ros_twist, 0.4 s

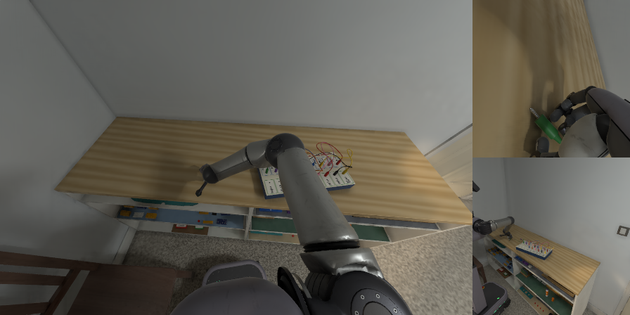R 536 65 2, 10 -17 -98, 86 51 0, 13, tips 14 21 90, 14 57 92, 6 36 62, -8 34 56. Base. Head -8 52. Camera 125 -11 670, 61 -9 -79, -14 -99 0

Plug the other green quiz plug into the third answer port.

twist: {linear: {x: 0.000, y: 0.000, z: 0.000}, angular: {x: 0.00, y: 0.00, z: 0.00}}
gripper: {position: 0.007}
thumb: {thumb_x: 0.000, thumb_y: 0.010, thumb_z: 0.000}
index: {index_x: 0.000, index_y: -0.013, index_z: 0.000}
middle: {middle_x: 0.000, middle_y: 0.000, middle_z: 0.000}
ring: {ring_x: 0.000, ring_y: 0.000, ring_z: 0.000}
cmd_vel: {linear: {x: 0.000, y: 0.000}, angular: {z: 0.000}}
head: {pan: 0.00, tilt: 0.00}
